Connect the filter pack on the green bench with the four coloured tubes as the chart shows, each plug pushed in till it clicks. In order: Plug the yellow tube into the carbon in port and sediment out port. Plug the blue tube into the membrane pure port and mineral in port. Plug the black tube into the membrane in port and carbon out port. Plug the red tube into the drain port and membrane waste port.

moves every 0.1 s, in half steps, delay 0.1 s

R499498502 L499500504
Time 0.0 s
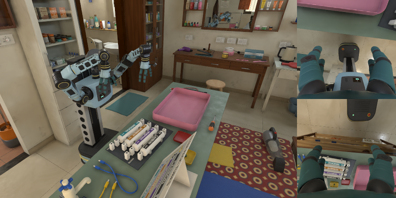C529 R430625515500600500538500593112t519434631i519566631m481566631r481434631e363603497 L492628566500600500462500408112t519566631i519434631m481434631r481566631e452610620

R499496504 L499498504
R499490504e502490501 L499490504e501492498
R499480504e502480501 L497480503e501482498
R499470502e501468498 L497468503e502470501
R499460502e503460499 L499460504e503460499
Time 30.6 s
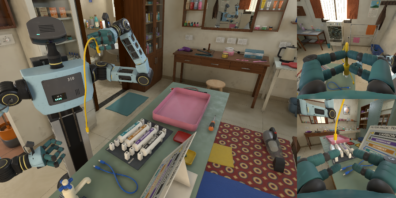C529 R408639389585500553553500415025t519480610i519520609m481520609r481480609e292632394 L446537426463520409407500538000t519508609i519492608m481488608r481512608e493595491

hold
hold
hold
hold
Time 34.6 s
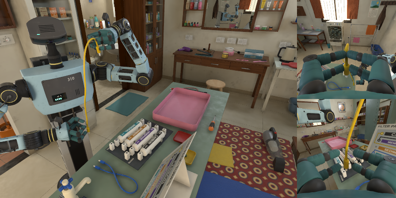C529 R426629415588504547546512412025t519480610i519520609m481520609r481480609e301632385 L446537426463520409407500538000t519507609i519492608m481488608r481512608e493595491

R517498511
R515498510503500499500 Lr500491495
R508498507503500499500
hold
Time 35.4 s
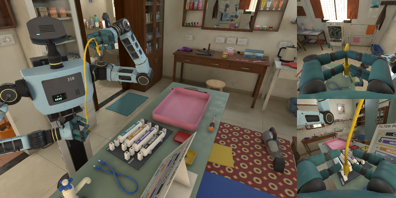C529 R429629416588502547546514412017t519484610i519517609m481517609r481483609e304633384 L446537426463520409407500538000t519507609i519492608m481488609r481512608e493595491

Rt500506500i500495500m500495500r500505500
Rt500506500i500495500m500495500r500505500
Rt500506500i500495500m500495500r500505500
Rt500506500i500495500m500500499r500500499
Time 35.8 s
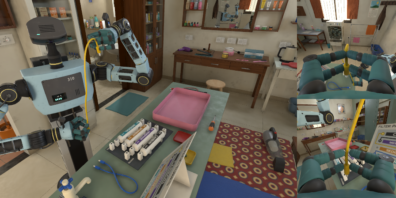C529 R429629416588502547546514412005t519491610i519512609m481513610r481487610e304633384 L446537426463520409407500538000t519507609i519492608m481488609r481512608e493595491

Rt500506499i500495500m500500499r500499499
Rt500506499i500494500
Rt500502498i500498498m500498499r500502499 Lr500491494
Rt500503496i500495495m500495497r500506497
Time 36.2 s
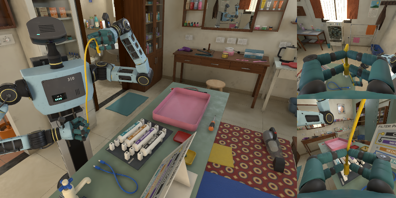C529 R429629416588502547546514412001t519494611i519511611m481514610r481486609e304633384 L446537426463520409407500538000t519507609i519492608m481488609r481512608e493595491

Rt500505495i500492494m500492496r500508496
Rt500506495i500491494m500492495r500508495
Ri500492495r500507496
hold
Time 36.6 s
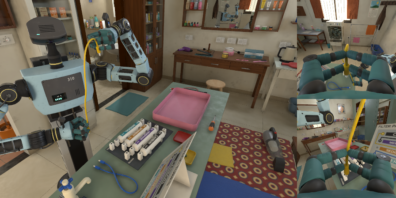C529 R429629416588502547546514412000t519494610i519510610m481512609r481488609e304633384 L446537426463520409407500538000t519507609i519492608m481488609r481512608e493595491

hold
hold
hold
hold
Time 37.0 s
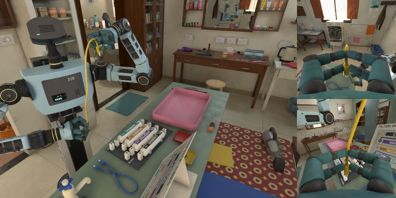C529 R429629416588502547546514412000t519494610i519510610m481512609r481488609e304633384 L446537426463520409407500538000t519507609i519492608m481488609r481512608e493595491

R506500507498498499500i500491494m500492495r500508495 L510514508500492500500
R515498512498494499500t500507495i500490493m500490494r500510494 L525532514500486500500
R526498521498492499500m500490493 L547556522499480502500
R533498525498492499500i500490492r500510493 L564574528499480502500
R540500530499492497500t500507494 L575588534498480499500
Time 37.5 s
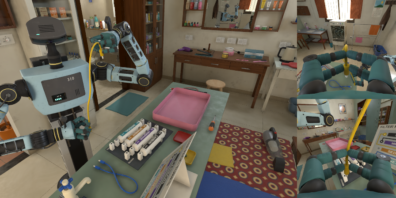C529 R432629418587502550549513414000t519494610i519509609m481512609r481489609e310635382 L452543428471519406405500530000t519507609i519492608m481488609r481512608e493604500

R542500531499490497500 L580596536498480499500
R543500533499490497500 L582602537500482500500i500508494
R543500533498490499500 L582604537500482500500
R544500531498490499500 L582606537500484500500
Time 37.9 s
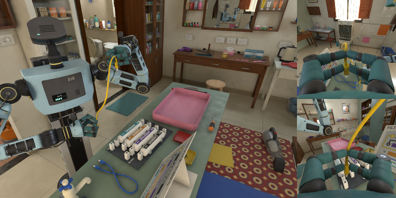C529 R440629424584501555554512417000t519494609i519509609m481512609r481489609e320640382 L467560434481517403402500519000t519507609i519492608m481488609r481512608e485625511

R544500531498490499500 L584606538500486500500e415608517
R544500531499490497500 L584606538503486499500e412594512
R544500531499490497500 L582604537502488501500e414578513
R542502531498490499500 L580604536500488500500e416564513
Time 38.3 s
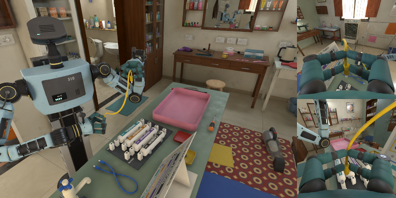C529 R448629430580501560559511420000t519494609i519509609m481512609r481489609e331643383 L482579440490516402401500511000t519507609i519492608m481488609r481512608e470643514

R542502531498490499500 L580604536500488500500e423554512
R542504531498488499500 L583606535500490500500e431542508
R542504531499488497500 L583606535500490500500
R542506531499488497500 L583608535498490499500
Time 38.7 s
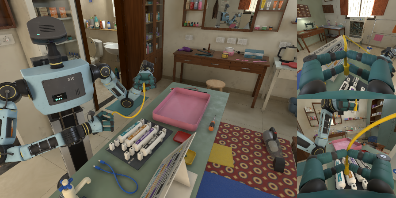C529 R456629435576501566565510425000t519494609i519509609m481512609r481489609e342644385 L497597447496515401400500504000t519507609i519492608m481488609r481512608e457651516

R540506530499488497500 L580608536498490499500
R540508530498488499500 L578610536498492499500
R540510530498486499500 L577610535497492501500
R540516530498484499500 L575612534496492500500
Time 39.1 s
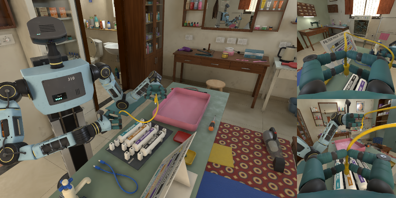C529 R464631440570500571571508430000t519494609i519509609m481512609r481489609e353645390 L512616453501513401400500500000t519507609i519492608m481488609r481512608e450654517

R534524523499484497500 L570612535496490500500
R513552505496488494500 L549616540
R490580486495492492500 L526618546
R477598476493496491500 L505612543
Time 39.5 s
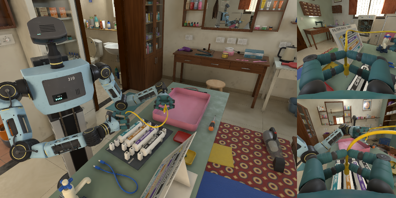C529 R469638443563500577577506437000t519494609i519509609m481512609r481489609e358647395 L524637460505510401400500495000t519507609i519492608m481488609r481512608e448655517

R475598476494500493500 L496602535500498500500
R482584485e487514519 L496584522
R490562492497500497500e495508513 L498564512
R495536496 L498536506
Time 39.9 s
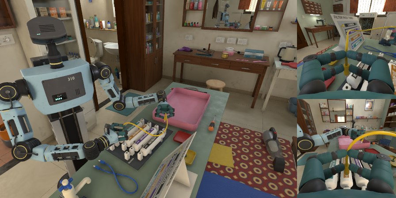C529 R466654440563500578578501437000t519494609i519509609m481512609r481489609e355650399 L524654465505510401400500494000t519507609i519492608m481488609r481512608e445656517

R496516499
hold
L496498499503500499500
L498498499
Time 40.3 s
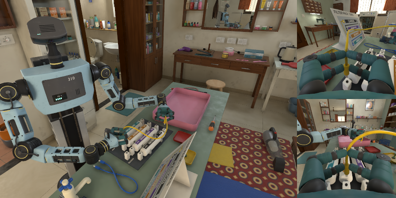C529 R466657439562500578578500438000t519494609i519509609m481512609r481489609e355650400 L524657466506510401400500494000t519507609i519492608m481488609r481512608e445656518

hold
hold
Lt500494496
R496498499 L496496499
hold
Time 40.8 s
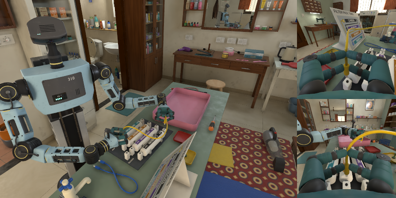C529 R466657439562500578578500438000t519494609i519509609m481512609r481489609e355650400 L525657466506511401400500494000t519506609i519492608m481488609r481512608e445656518

R496498499
hold
hold
R492506499496500494500t500510492i500486489m500486489r500514489 L494510498t500492494i500513490m500513490r500487491
R486516497492500488500t500511490i500484486m500484487r500516487 L491522495498500499500t500490492i500515487m500516487r500485488
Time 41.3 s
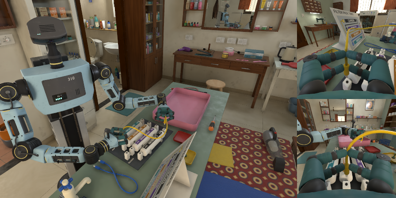C529 R465657439562500578578499438000t519494609i519509609m481512609r481489609e355650400 L524658465506511401400500494000t519506608i519492608m481488609r481512608e445656518

R486526497i500483486 L491530495r500485488
R493528497t500511490m500484487 L493532497r500485488
R496526499 L496526500
R498522499 L497522501t500490492
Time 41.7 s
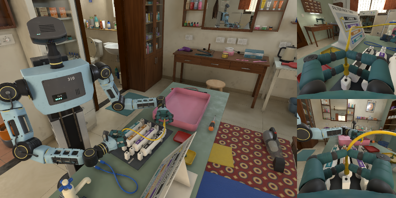C529 R464662439562500578578494438000t519495609i519509609m481511609r481489609e354652401 L523663465506510401400500494000t519506608i519492608m481488609r481511608e444656517

R497520501 L497518501
R497516501 L497516501
R497514501 L497514503
R497512501 L498512506
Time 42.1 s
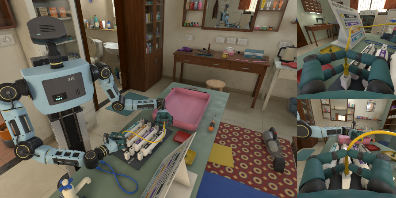C529 R464665439562500578578494438000t519495609i519509609m481511609r481489609e354652403 L523667465506510401400500494000t519506608i519492609m481488609r481511608e444656516

R498510499
hold
hold
hold
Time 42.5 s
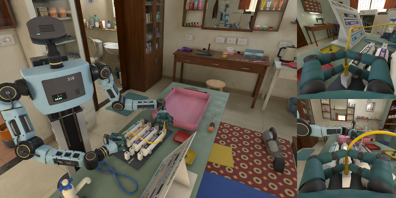C529 R464666439563500578578494438000t519495609i519509609m481511609r481489609e355652403 L524667465506510401400501495000t519506608i519492609m481488609r481511608e444656517

hold
R498508499 L497508501
R498512499 L497516501
R497518501 L497518501
R497520501 L497520501
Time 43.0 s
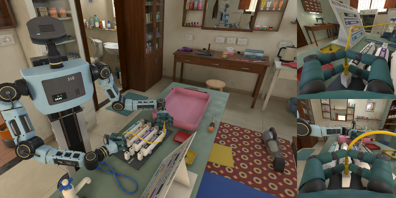C529 R464667439563500578578494438000t519495609i519509609m481511609r481489609e355652403 L523668465506510401400501494000t519506608i519492609m481488609r481511608e445656516

R498522499 L497520501502500501500
R498522499 L497520501
hold
Lm500517486
